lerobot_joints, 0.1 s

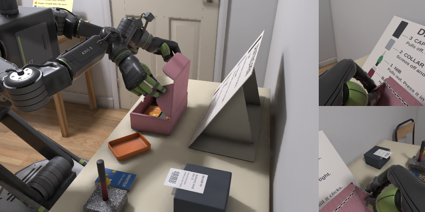R joints 86 24 -79 100 32 -105 147, 605 -96 159, 66 26 -71, 37 -93 0, 0, tips 17 39 124, 25 53 126, 5 51 124, -10 43 56, -22 42 51. L joints 69 20 -57 101 13 -107 126, 613 105 160, 65 -30 -70, -42 -91 -1, 0, tips 16 -38 124, 18 -52 125, 7 -50 124, -10 -42 56, -22 -42 51. Torso joints 256. Base. Camera 858 -855 561, -28 82 -49, 95 31 -2
{"right_j1.pos": 86.4, "right_j2.pos": 23.9, "right_j3.pos": -79.4, "right_j4.pos": 100.3, "right_j5.pos": 31.5, "right_j6.pos": -104.6, "right_j7.pos": 147.0, "right_grip.pos": 0, "right_thumb_x.pos": 16.8, "right_thumb_y.pos": 39.5, "right_thumb_z.pos": 124.0, "right_index_x.pos": 24.7, "right_index_y.pos": 53.2, "right_index_z.pos": 126.0, "right_middle_x.pos": 5.4, "right_middle_y.pos": 51.3, "right_middle_z.pos": 123.8, "right_ring_x.pos": -10.2, "right_ring_y.pos": 42.6, "right_ring_z.pos": 56.2, "right_little_x.pos": -21.9, "right_little_y.pos": 41.7, "right_little_z.pos": 51.1, "left_j1.pos": 68.8, "left_j2.pos": 20.2, "left_j3.pos": -56.5, "left_j4.pos": 101.1, "left_j5.pos": 12.9, "left_j6.pos": -106.9, "left_j7.pos": 126.3, "left_grip.pos": 0, "left_thumb_x.pos": 16.2, "left_thumb_y.pos": -38.1, "left_thumb_z.pos": 123.8, "left_index_x.pos": 18.0, "left_index_y.pos": -51.8, "left_index_z.pos": 125.4, "left_middle_x.pos": 6.5, "left_middle_y.pos": -49.9, "left_middle_z.pos": 123.9, "left_ring_x.pos": -9.9, "left_ring_y.pos": -42.2, "left_ring_z.pos": 55.9, "left_little_x.pos": -21.8, "left_little_y.pos": -42.0, "left_little_z.pos": 50.6, "t1.pos": 255.6, "forward.pos": 0.0, "left.pos": 0.0, "turn_left.pos": 0.0}

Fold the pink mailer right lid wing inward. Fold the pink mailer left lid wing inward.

{"right_j1.pos": 86.2, "right_j2.pos": 23.7, "right_j3.pos": -79.6, "right_j4.pos": 101.2, "right_j5.pos": 31.0, "right_j6.pos": -103.9, "right_j7.pos": 146.8, "right_grip.pos": 0, "right_thumb_x.pos": 16.8, "right_thumb_y.pos": 57.5, "right_thumb_z.pos": 116.0, "right_index_x.pos": 20.7, "right_index_y.pos": 41.2, "right_index_z.pos": 121.0, "right_middle_x.pos": 5.4, "right_middle_y.pos": 48.3, "right_middle_z.pos": 121.8, "right_ring_x.pos": -10.6, "right_ring_y.pos": 42.1, "right_ring_z.pos": 55.8, "right_little_x.pos": -21.5, "right_little_y.pos": 41.7, "right_little_z.pos": 51.1, "left_j1.pos": 68.6, "left_j2.pos": 20.1, "left_j3.pos": -56.7, "left_j4.pos": 101.9, "left_j5.pos": 12.9, "left_j6.pos": -106.1, "left_j7.pos": 126.1, "left_grip.pos": 0, "left_thumb_x.pos": 17.2, "left_thumb_y.pos": -56.1, "left_thumb_z.pos": 116.8, "left_index_x.pos": 20.0, "left_index_y.pos": -38.8, "left_index_z.pos": 120.4, "left_middle_x.pos": 5.5, "left_middle_y.pos": -44.9, "left_middle_z.pos": 120.9, "left_ring_x.pos": -9.9, "left_ring_y.pos": -43.2, "left_ring_z.pos": 55.8, "left_little_x.pos": -21.5, "left_little_y.pos": -42.0, "left_little_z.pos": 50.5, "t1.pos": 255.6, "forward.pos": 0.2, "left.pos": -0.2, "turn_left.pos": 0.0}
